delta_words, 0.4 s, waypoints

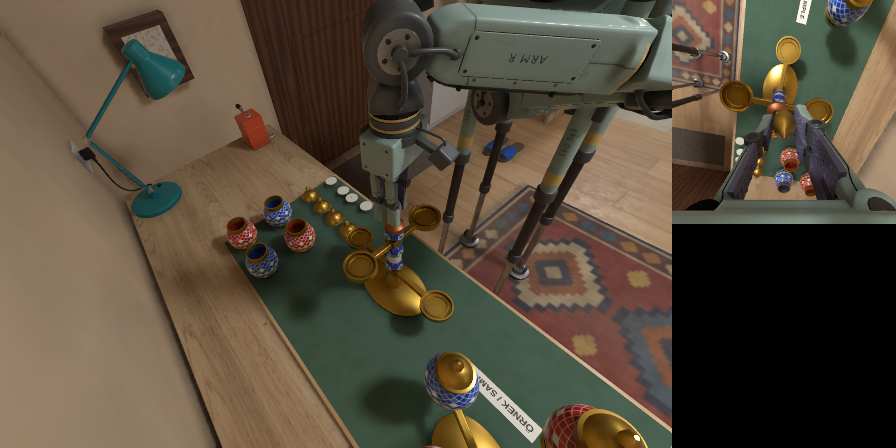R 43 369 349, -1 100 -1, -65 -1 -76, 26. Base. Camera 664, -11 75 65, 99 14 0

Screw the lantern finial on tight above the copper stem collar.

R right 2 down 10 away 11 tipaway 1 ccw 3 close 10 B500500500
